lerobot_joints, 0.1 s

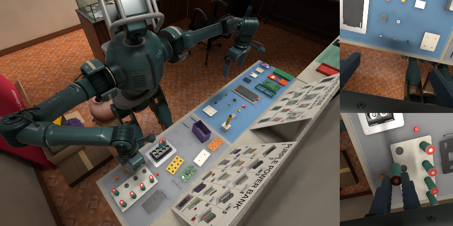R joints 124 65 -120 119 -77 85 -41, 385 -287 118, 0 0 -100, 100 0 0, 16. L joints 110 73 -79 115 -71 114 -133, 353 335 234, 0 0 -100, 0 -100 0, 110. Torso joints 398. Base. Camera 669 -351 778, -46 40 -79, 66 75 0
{"right_j1.pos": 124.4, "right_j2.pos": 65.0, "right_j3.pos": -119.5, "right_j4.pos": 118.7, "right_j5.pos": -76.5, "right_j6.pos": 85.3, "right_j7.pos": -40.7, "right_grip.pos": 15, "left_j1.pos": 110.3, "left_j2.pos": 72.6, "left_j3.pos": -79.3, "left_j4.pos": 114.5, "left_j5.pos": -70.7, "left_j6.pos": 114.3, "left_j7.pos": -133.3, "left_grip.pos": 100, "t1.pos": 397.9, "forward.pos": 0.0, "left.pos": 0.0, "turn_left.pos": 0.0}

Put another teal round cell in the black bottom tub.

{"right_j1.pos": 123.9, "right_j2.pos": 58.0, "right_j3.pos": -118.0, "right_j4.pos": 121.4, "right_j5.pos": -74.0, "right_j6.pos": 82.3, "right_j7.pos": -32.2, "right_grip.pos": 8, "left_j1.pos": 110.3, "left_j2.pos": 72.6, "left_j3.pos": -79.3, "left_j4.pos": 114.5, "left_j5.pos": -70.7, "left_j6.pos": 114.3, "left_j7.pos": -133.3, "left_grip.pos": 100, "t1.pos": 397.4, "forward.pos": -0.1, "left.pos": 0.1, "turn_left.pos": 0.0}
